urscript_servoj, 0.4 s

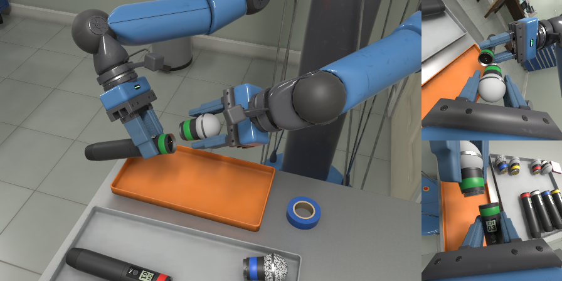R joints 49 -4 101 42 -102 50, 390 -349 120, 42 52 -74, 90 -16 40, 35. L joints -43 14 77 52 -64 154, 366 -269 153, -15 -82 -55, -78 -24 58, 47. Torso joints 786. Camera 882 -159 645, -70 -12 -70, -17 98 0
servoj([0.8552, -0.0732, 1.7593, 0.7374, -1.7725, 0.8748]) # right
rq_move(160) # right
servoj([-0.7557, 0.2370, 1.3513, 0.9040, -1.1103, 2.6853]) # left
rq_move(127) # left
set_torso([0.786])

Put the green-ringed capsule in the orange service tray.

servoj([0.5448, 0.0963, 1.6044, 0.4677, -1.7051, 1.1401]) # right
rq_move(186) # right
servoj([-0.8042, 0.2047, 1.2264, 0.9174, -0.8404, 2.2781]) # left
rq_move(152) # left
